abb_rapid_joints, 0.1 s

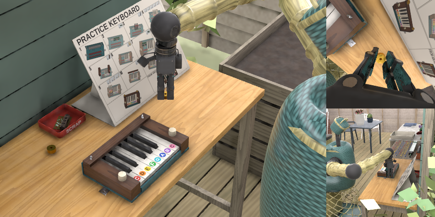R joints 112 40 82 119 -72 -88 -140, 602 -65 91, 0 -1 -100, 61 -80 1, 23. Torso joints 429. Camera -189 1018 1049, 47 -64 -61, -80 -60 0
MoveAbsJ [112.2,39.5,81.9,118.7,-72.3,-87.8,-139.7], vmax, fine, tool0;
g_MoveTo 23.3;
Set_torso [429.5];

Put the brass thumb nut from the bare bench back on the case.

MoveAbsJ [112.2,33.6,83.8,115.9,-71.1,-87.5,-145.3], vmax, fine, tool0;
g_MoveTo 0.0;
